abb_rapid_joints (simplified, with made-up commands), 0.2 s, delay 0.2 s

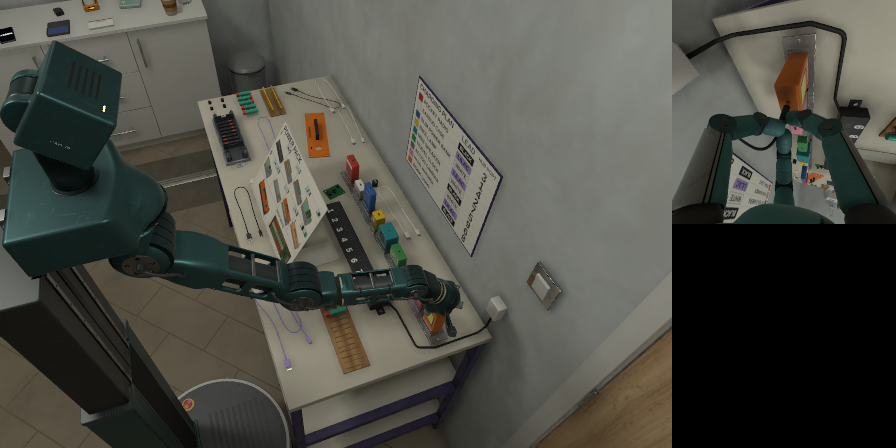R joints 10 46 42 -1 -40 -143, 725 -57 146, 29 32 -90, -80 60 -4, 2, tips 0 -8 136, 10 6 153, -7 4 138. Torso joints 815. Base. Camera 226 -608 1298, 22 60 -77, 95 -33 1
MoveAbsJ [9.7,45.8,42.0,-1.2,-39.7,-143.2], v10, fine, tool0;
g_MoveTo 1.6;
Set_thumb [0.0,-7.7,136.5];
Set_index [9.9,5.7,153.3];
Set_middle [-7.0,4.0,137.6];
Set_torso [814.8];
Set_base [0.0,0.0,0.0];

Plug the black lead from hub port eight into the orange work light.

MoveAbsJ [9.7,46.6,38.8,-1.3,-37.3,-143.1], v80, fine, tool0;
g_MoveTo 0.0;
Set_thumb [0.0,0.8,130.2];
Set_index [11.9,7.0,150.8];
Set_middle [4.7,-2.8,126.6];
Set_base [-0.1,0.0,0.0];
